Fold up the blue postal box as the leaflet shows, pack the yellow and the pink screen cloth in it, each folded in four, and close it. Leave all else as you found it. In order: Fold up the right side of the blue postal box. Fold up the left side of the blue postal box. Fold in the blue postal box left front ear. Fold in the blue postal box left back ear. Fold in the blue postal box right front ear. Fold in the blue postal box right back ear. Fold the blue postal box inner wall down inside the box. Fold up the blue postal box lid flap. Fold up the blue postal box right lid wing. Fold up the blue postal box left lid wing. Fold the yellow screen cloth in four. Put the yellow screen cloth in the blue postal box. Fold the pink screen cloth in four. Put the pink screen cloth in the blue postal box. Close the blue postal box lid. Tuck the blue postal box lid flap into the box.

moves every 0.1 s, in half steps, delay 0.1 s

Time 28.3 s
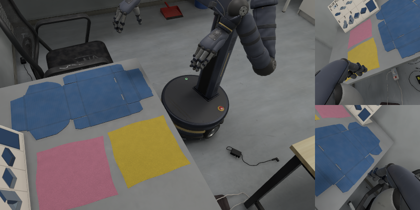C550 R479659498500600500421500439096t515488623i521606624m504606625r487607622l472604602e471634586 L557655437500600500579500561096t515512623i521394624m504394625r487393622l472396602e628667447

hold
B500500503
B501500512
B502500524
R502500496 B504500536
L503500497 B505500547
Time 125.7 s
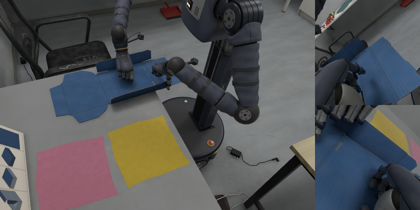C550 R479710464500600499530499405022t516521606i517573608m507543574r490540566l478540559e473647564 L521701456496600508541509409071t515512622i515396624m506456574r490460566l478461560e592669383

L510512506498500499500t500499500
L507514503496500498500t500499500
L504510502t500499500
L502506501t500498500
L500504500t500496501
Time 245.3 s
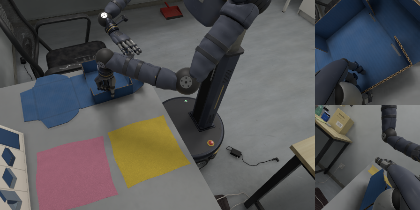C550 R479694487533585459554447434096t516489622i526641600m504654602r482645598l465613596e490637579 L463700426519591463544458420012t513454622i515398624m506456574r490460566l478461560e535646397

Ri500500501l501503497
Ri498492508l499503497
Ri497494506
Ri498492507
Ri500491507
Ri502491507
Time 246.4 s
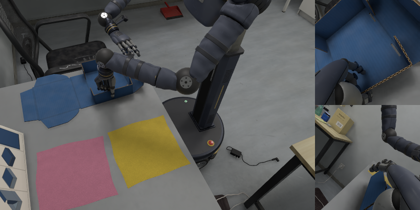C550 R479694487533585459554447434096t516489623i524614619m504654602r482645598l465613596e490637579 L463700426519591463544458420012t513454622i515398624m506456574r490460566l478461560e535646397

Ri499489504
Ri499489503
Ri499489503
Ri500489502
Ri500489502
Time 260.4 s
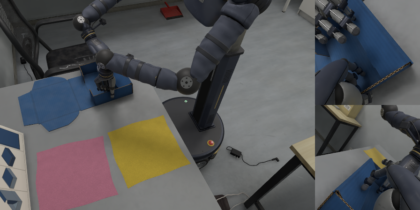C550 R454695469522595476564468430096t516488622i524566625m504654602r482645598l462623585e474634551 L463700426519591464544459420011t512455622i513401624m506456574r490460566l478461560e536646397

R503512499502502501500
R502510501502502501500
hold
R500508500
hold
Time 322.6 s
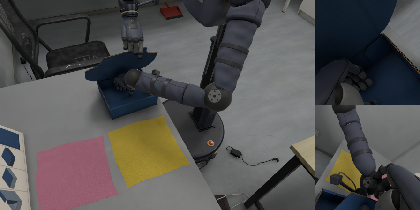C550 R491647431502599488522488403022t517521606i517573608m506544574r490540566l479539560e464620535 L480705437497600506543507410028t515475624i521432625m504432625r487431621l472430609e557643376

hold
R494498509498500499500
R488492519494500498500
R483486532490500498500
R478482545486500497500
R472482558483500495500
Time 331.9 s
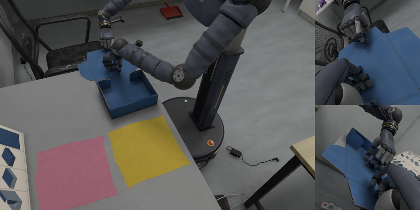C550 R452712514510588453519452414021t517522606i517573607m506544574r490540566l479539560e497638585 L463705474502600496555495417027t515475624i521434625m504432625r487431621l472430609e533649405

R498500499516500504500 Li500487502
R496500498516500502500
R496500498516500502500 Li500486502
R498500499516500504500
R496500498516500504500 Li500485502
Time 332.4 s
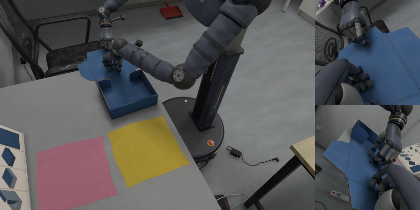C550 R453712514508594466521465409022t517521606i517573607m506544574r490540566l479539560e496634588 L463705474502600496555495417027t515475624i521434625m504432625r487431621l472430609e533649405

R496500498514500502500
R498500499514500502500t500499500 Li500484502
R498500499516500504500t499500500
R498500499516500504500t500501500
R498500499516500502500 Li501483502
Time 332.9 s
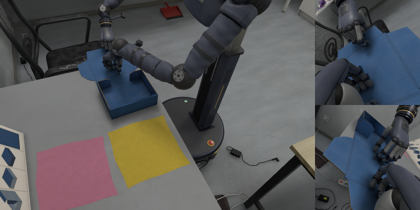C550 R453711514504598480521479405023t516520607i517572607m506544574r490540566l479539560e494631590 L463705474502600496555495417027t515475624i521434625m504431625r487431621l472430609e533649405

R496498498516500502500t500501499i500500501
R499496497517500505500
R499492497516500504500i500500502e484480502 Li501482502
R500486494512500503500t500502498e484478502 L502522494
R500478489508500501500 Lt500500501i500482502
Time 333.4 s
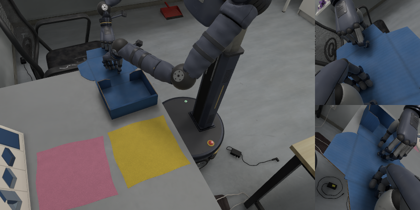C550 R453710515501600494522494403023t516520607i517572608m506544574r490540566l479539560e490626591 L463705474502600496555495417027t515475624i521433625m504431625r487431621l472430609e533649405

R505468483500500500500i500500499
R507466477493500497500 Li500482501
R509470471489500495500 L502522496
R512476470488500497500t500502498 Lm499499501
R511484472488500497500
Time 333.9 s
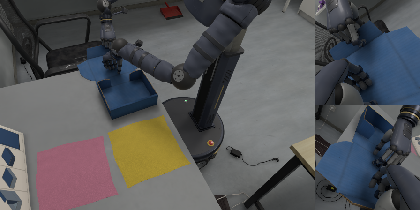C550 R455702509502599490522490403022t517521607i517572608m506544574r490540566l479539560e491624592 L463705474503600496555495417029t515475625i521429625m504431625r487431621l472430609e533648405

R511490474488500497500
R507496477490500498500 Li501486502
R505500483494500498500
Li501487502
hold
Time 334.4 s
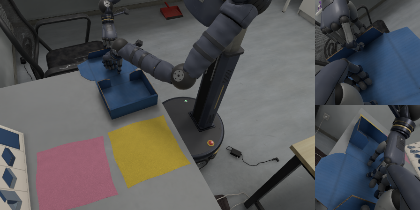C550 R458700503504598482521481404021t516522605i517572608m506544574r490540566l479539560e491626591 L463705474502600496555495417030t515475625i521429625m504431626r487431621l472430609e533648405

Rt501502500 Li500488502m500499501
hold
R497504501 Li500489502
R494500509498502499500 L504522495
R492496519498504499500t500501500
R493490527496510498500 L503522497i500490501m500499500
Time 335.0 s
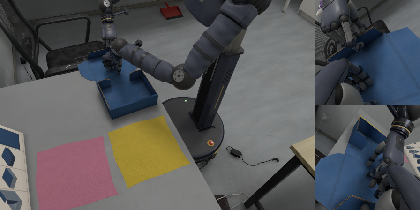C550 R457699505504598481520480404021t517522606i517572608m506544574r490540566l479539560e492625593 L463705474503600496555495417029t515475625i521430626m504431626r487431621l472430609e533648404

R494484532496516498500
R502482531498520499500 Li500491501
R513484527498524499500
R521490522496528498500t501500500
R526498517496528500500t500499500 Li500491501
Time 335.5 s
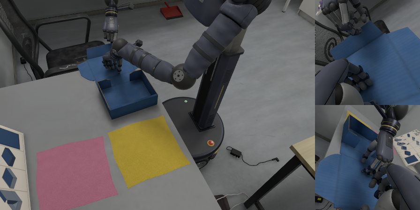C550 R460694512500597477500477403020t517523606i517572608m506544574r490540566l479539560e499617602 L463705474503600496555495417029t515475625i521430626m504431626r487431621l472430609e533649405

R532504513497526501500 Li501492501m500500499
R534504512497526501500
R537504511496526500500
R536504508496526500500 Li500493501
R529504503498522499500e485464505
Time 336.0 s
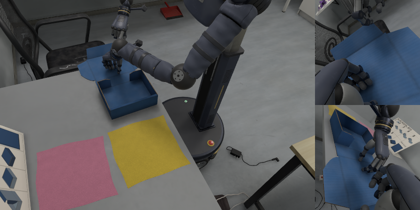C550 R470695515493597475475474407021t517522606i517572608m506544574r490540566l479539560e504609608 L462705474503600496555495417029t515475625i521430625m504431625r487431621l472430609e533649405

R521502502497516501500e471462497
R516502502497514501500e478474495 Li500494502
R520508504498518499500e490488498
R527510502496522500500 Li500494502
R530512499495526502500 L505522493
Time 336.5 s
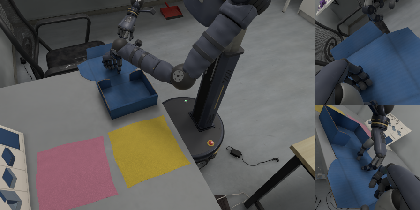C550 R476696516487596474459471413021t517522606i517572608m506544574r490540566l479539560e500603608 L462705475503600496555495417029t515475625i521431626m504431625r487431621l472430609e533649405

R530518495497526503500
R527522492497526503500 Li501494501
R525526491495526502500
R520530489494526504500
R514532486494526504500 Li500495501
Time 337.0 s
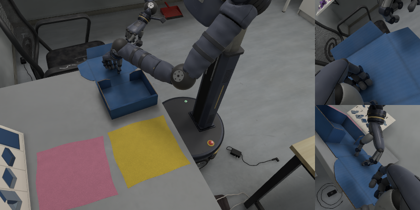C550 R483702514478594474440466428021t517522606i517572608m506544574r490540566l479539560e500613605 L462705474502600496555496417029t515475625i521431626m504431625r487431621l472430609e533649405

R509538484494526504500
R501546481495526507500
R487544478495522507500
R473530476495514507500
R468516478496508505500 Li500496501
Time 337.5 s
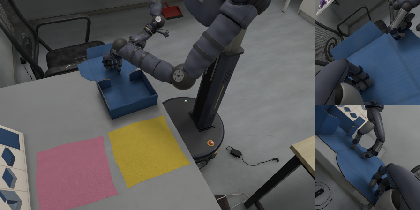C550 R481712509467591474429458444021t517522606i517572608m506544574r490540566l479539560e501629597 L462705475502600496555496417029t515475625i521431626m504431625r487431621l472430609e533649405

R472506484
R482502491501500498500
R491502496
hold
Li501497501
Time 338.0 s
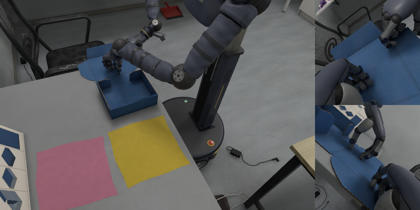C550 R478712506467590474428457445021t517522606i517572607m506544574r490540566l479539560e500630595 L462705475502600496555496417029t515475625i521431626m504431625r487431621l472430609e533649405

Ri499501501
R496500500 Li501497500
R496496500503500499500i499502502
R496494498504500495500
R497494497505500493500i500499500 L505522493i500498501
R496496498505500493500i500499499
R498498499506500491500 Lm500500501
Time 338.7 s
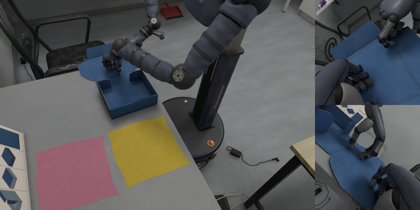C550 R477711506470593477427462444022t517521606i516573608m506544574r490540566l479539560e499628596 L462705475502600496555496417029t515475625i521431625m504431625r487431621l472430609e533649405

R498498499506500491500
R496498498507500492500 Li500498502
R496500498507500492500
R499498497506500490500
R498498499506500490500
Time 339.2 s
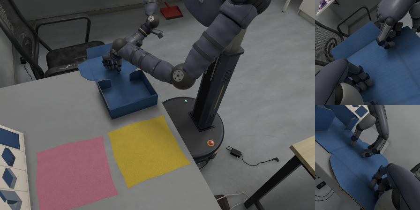C550 R477711506479596483424473442022t516521606i517573608m506544574r490540566l479539560e497627595 L462705475502600496555496417028t515475625i521432626m504432626r487431621l472430609e533649405

R496498498507500492500t500501500
R496496498507500492500 Li499497501
R497494497506500490500
R496494498506500490500
R496494498508500490500
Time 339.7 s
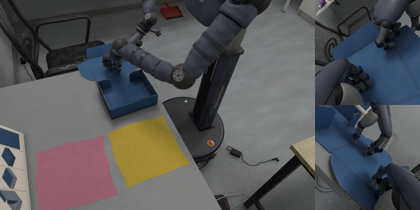C550 R477710507486598489422482440023t517520607i517573608m506544574r490540566l479539560e494625595 L462705475502600496555496417028t515475625i521432626m504432626r487431621l472430609e533649405

R495490496508500490500
R493484495506500491500t500502499
R491480496504500495500 Li500496501
R488476493t500503498 Lm500500499
R486474492499500502500 Li501496500
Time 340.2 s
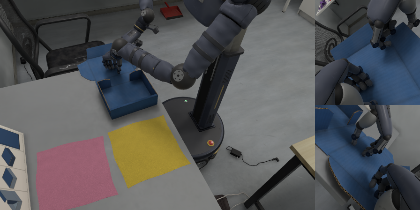C550 R476706506491599493421488440023t517520607i517573608m506544574r490540566l479539560e492622595 L462705475502600496555496417028t515475625i521432626m504432625r487431621l472430609e533649405

R482476491497500503500
R480478490497500503500 Lm500500501
R479480489496500505500t500504498
R477484488496500505500
R475488488496500505500t500504498 Li500497502
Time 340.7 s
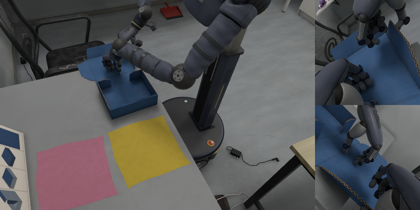C550 R471701503486598489422482440023t517520607i517573608m506544574r490540566l479539560e491620595 L462705475502600496555495417028t515475625i521431625m504432625r487431621l472430609e533649405

R473492487t500504498e488496493 L505524493
R471498486499500502500t500504498e485496490
R468502487499500502500t500504497 L506524491m500499500
R470504488499500502500 Li500496501
R471508486t499504498
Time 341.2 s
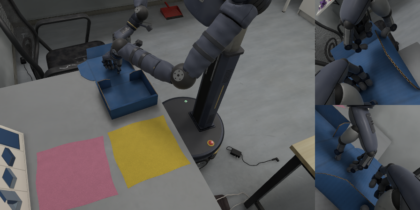C550 R465700500484598487422479440021t517522605i517573608m506544574r490540566l479539560e488620593 L462705475502600496555496417028t515475625i521432625m504432625r487431621l472430609e533649405

R472514489
R476518490t499502500
R480520492
R483518493t499501501
R486514497t499500501
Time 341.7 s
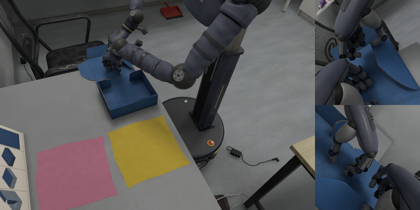C550 R459703498483598487422479440019t517524605i517573608m506544574r490540566l479539560e486622589 L462705475502600496555496417028t515475625i521432625m504432625r487431621l472430609e533649405

R493510497t499500502
Rt499499502
hold
R497504501t500498501 Lm501500500
hold
Re494496498
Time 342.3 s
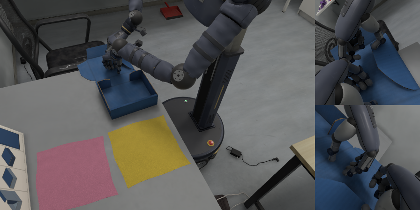C550 R458704497483598487422479440020t516523606i517573608m506544574r490540566l479539560e486623589 L462705475502600496555496417028t515475625i521432625m505432625r487431621l472430609e533649405

Rt500498501e485488494
R498504499t500497501e479484489 Li500496502m499500500
Re476482486
Re476480486
R504498502e483482493
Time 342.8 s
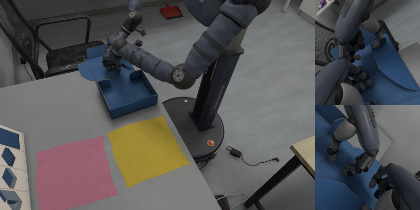C550 R458704497483598487423479440022t516522606i517573608m506544574r490540566l479539560e481618586 L462705475502600497555496417028t515475625i521432626m504432625r487431621l472430609e533649405

R511488505499498502500e494482504
R510474506497494503500e504480517 Li500495501
R506464507496488505500e507474525
R497462503493482506500
R490464498493476506500 L506524491
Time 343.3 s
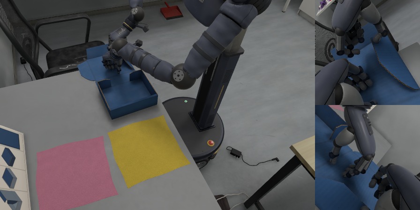C550 R461696499481597483429474435023t516520607i517573608m506544574r490540566l479539560e481612590 L462705475502600497555496417028t515475625i521432626m504432625r487431621l472430609e533649405

R486472498493472506500
R485482500491472505500t500501500 Li500495500
R485486500492472503500
R486488498494472504500
R481490499492472503500
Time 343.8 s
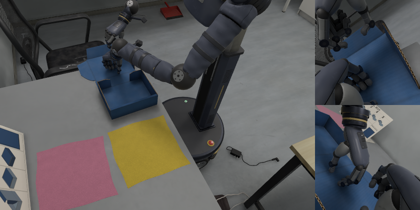C550 R458691498482594472448467421023t516520607i517573608m506544574r490540566l479539560e484607596 L462705475502600496555496417028t515475625i521431625m504432625r487431621l472430609e533649405

R479492498492472503500
R474494496497472503500 Li500496502
R466496493502472501500
R458496492503472497500 Lm501500501
R453496489503472497500
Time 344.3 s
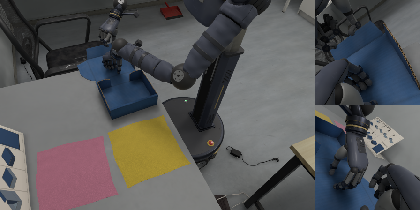C550 R450688497490593466474464410022t516521607i517573608m506544574r490540566l479539560e488612597 L462705475502600496555496417028t515475625i521431625m504432625r487431621l472430609e533649405

R455498484508480497500 Li500496501
R458500481513496494500
R461502480518508492500 Lm499499500
R461506478522514494500
R461508478522516494500e433432441
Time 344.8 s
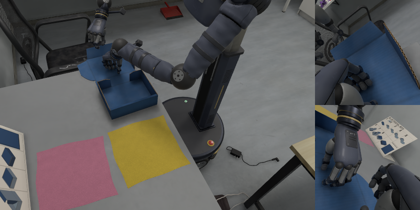C550 R440689493496597476476476406022t516521607i517573608m506544574r490540566l479539560e476608586 L462705475502600496555496417028t515475625i521432625m504432625r487431621l472430609e533649405

R462510482522518494500e443444438 Li501496502
R464510483525518493500e460470445
R466512484525518493500e472492452
R467510485518522492500e483506463 Li500496501
R471510486514526493500
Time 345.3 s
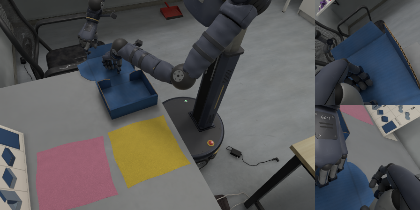C550 R431691489500600498460498408022t516521607i517573608m506544574r490540566l479539560e466601572 L462705475502600496555496417028t515475625i521432626m504431625r487431621l472430609e533649405

R477512488512526492500
R477512488510526491500
R479514489510526491500
R480512490510526491500
R480512490510526491500
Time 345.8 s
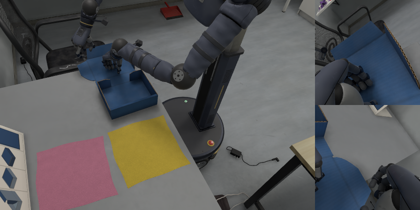C550 R425694486509599508439511422022t516521607i517573608m506544574r490540566l479539560e463604564 L462705475502600496555496417028t515475625i521432626m504431625r487431621l472430609e533649405

R480514490510526491500
R480516490509526493500 Li500496500
R480518490509526493500
R479522489512526492500
R477526488511524489500 Lm501501500
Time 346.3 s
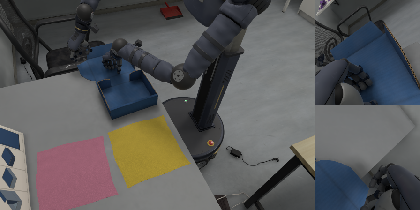C550 R420699484521597514422525443022t516521607i517573608m506544574r490540566l479539560e461607553 L462705475502600496555496417028t515475625i521431625m504431625r487431621l472430609e533649405

R477532487510520487500e494516439
R477536487510516485500
R481532488509510489500
R489526491506506491500 Li500497502
R493514495
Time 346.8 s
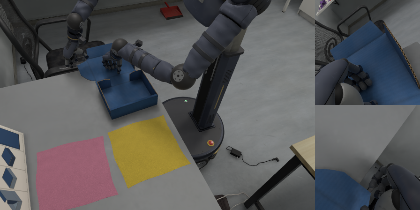C550 R416706481534593518419538456022t516521607i517573608m506544574r490540566l479539560e461613538 L462705475502600496555496417028t515475625i521431625m504432625r487431621l472430609e533649405

R496506498501502498500
hold
hold
R498508499
R497514501
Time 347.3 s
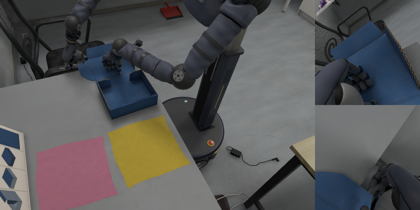C550 R416707480535592518419539457022t516521607i517573608m506544574r490540566l479539560e461614537 L462705475502600496555496417028t515475625i521432626m505432625r487431621l472430609e533649405

R500518500503500499500
R502518501
R509518504501500498500
R516514509
R520508510501500498500
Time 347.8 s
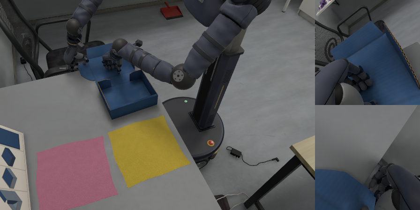C550 R417712481536591519419541458022t516521607i517573608m506544574r490540566l479539560e462616537 L462705475502600497555496417028t515475625i521432626m505432625r487431621l472430609e533649405

R518502509
R514504508
R510508506
R510508506
R509508506500500500500
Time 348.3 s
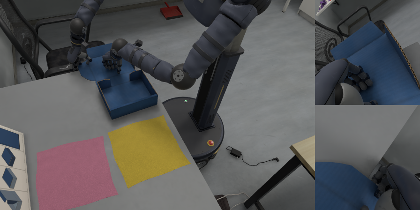C550 R420711483536592519419540458023t516521607i516574608m506545575r490540566l479539560e462615540 L462705475502600497555496417028t515475625i521432626m505432625r487431621l472430609e533649405

R509506506498500504500i500498499m500498499
R509506506496500505500
R507504505496500505500 Li500496500
R507504505495500507500
R506502502496500509500i501496499e498490514
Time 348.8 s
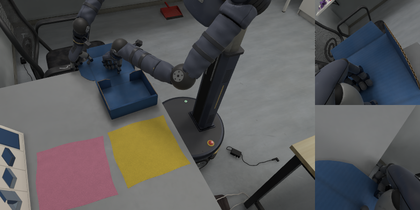C550 R421711483531594516417535456023t516521607i516575608m506543575r490540566l479539560e462614545 L462705475503600497555496417028t515475625i521432625m505432625r487431621l472430609e533649405

R504502502496500509500i501495498m500499499 Lm499499501
R504500502494500509500 Li500495502
R504500502494500509500i501495498
R504500502494500509500
R504500502494500509500i501494498m500500499 L504524491
